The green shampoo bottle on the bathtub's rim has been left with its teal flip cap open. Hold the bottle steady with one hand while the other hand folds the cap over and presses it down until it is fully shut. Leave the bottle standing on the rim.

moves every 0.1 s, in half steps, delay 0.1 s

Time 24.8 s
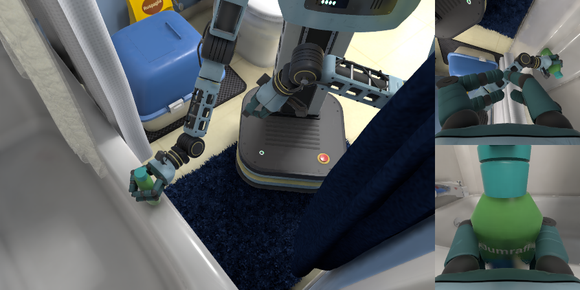C560 R441725338431501428428500569002t519489627i519507625m481508626r481489626e502671428 L524681379458590512451489414000t502500633i519487605m481488606r481512606e621646364

hold
hold
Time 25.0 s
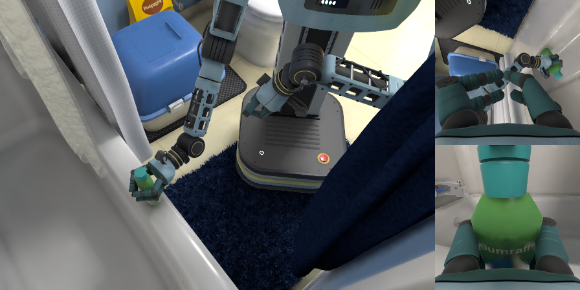C560 R441725339431501428428500569002t519489627i519507625m481508626r481489626e502671428 L524680379458590512451489414000t502500633i519487605m481488606r481512606e621646364

Rt500511496i500483491m500482492r500520491
R500498500t500505498i500492496m500491496r500510496
Rt500499500i500501500m500501500r500499500
Rt500498500i500502500m500502500r500498500
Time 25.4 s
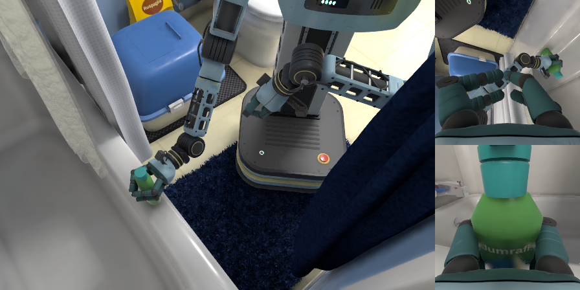C560 R441725339431501428428500569003t519489627i519508625m481509626r481489626e502671429 L524680379458590512451489414000t502500633i519487605m481488606r481512606e621646364

Rt500496500i500503500m500503500r500497500
Rt500487502i500515503m500513502r500487502
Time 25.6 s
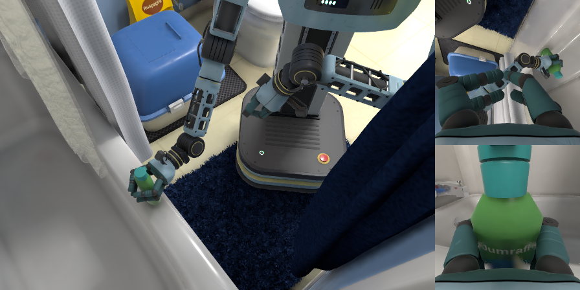C560 R441725338431501428428500569008t519486627i519511626m481512626r481486627e502671428 L524681379458590512451489414000t502500633i519487605m481488606r481512606e621646364

Rt500469503i500534504m500532503r500469503
Rt500467503i500539503m500537503r500465503
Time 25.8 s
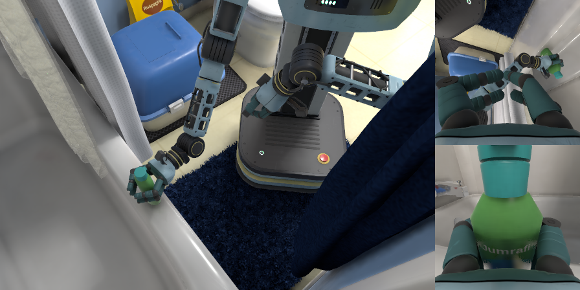C560 R441725338431501428428500569023t519479628i519518628m481518627r481480628e502671428 L524681379458590512451489414000t502500633i519487605m481488606r481512606e621646364

Rt500481501i500523502m500523502r500479502
Rt500495501i500508501m500508501r500493501
